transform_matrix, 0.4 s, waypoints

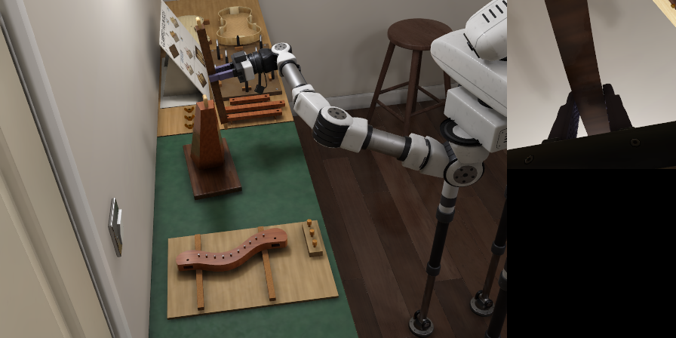R 761 -545 303, 99 -13 -11, 13 99 5, 30. Camera 1131 997 1166, -23 -75 -62, -94 34 -7
matrix: -0.105 0.133 0.986 0.761 0.063 0.990 -0.127 -0.545 -0.993 0.049 -0.112 0.303; gripper: 0.030

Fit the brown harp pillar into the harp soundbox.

matrix: 0.005 0.125 0.992 0.800 0.050 0.991 -0.125 -0.584 -0.999 0.050 -0.001 0.267; gripper: 0.000
